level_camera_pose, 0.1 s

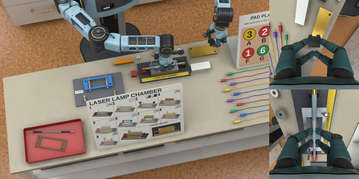R 126 1769 871, 0 100 0, 17 0 -99, 3, tips 19 -9 131, 19 10 131, -19 10 131, -19 -9 131. L 375 1688 966, 0 100 0, -47 0 88, 22, tips 18 19 130, 19 -19 130, -19 -4 126, -19 6 126. Base. Camera 2625, -1 92 39, 100 1 0
R531942468500600500517500401003t500500500i500500500m500500500r500500500 L594922492500600500453500588022t500500500i500500500m500500500r500500500 B500500500

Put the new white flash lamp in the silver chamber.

R531944468500600500517500401000t500515492i500478487m500476486r500522488 L594922492500600500453500588007t500471487i502544469m500526481r500474481
